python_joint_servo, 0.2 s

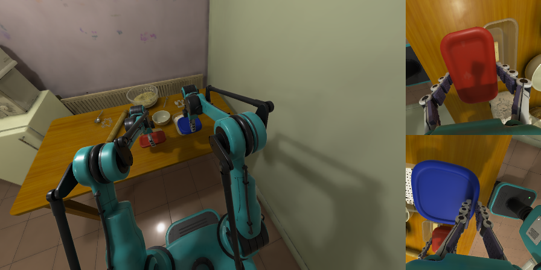R joints -1 29 113 0 90 -91, 606 -169 191, -1 0 -100, -100 -3 1, 11. L joints -7 46 118 1 86 -82, 688 92 99, 7 -2 -100, 100 1 7, 96. Torso joints 79. Camera 49 -27 821, 59 -22 -77, -35 -94 0
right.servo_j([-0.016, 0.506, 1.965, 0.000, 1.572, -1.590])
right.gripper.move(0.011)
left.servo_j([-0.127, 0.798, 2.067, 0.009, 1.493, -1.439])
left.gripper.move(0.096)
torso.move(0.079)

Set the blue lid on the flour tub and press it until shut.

right.servo_j([-0.015, 0.507, 1.965, 0.002, 1.566, -1.592])
right.gripper.move(0.000)
left.gripper.move(0.087)
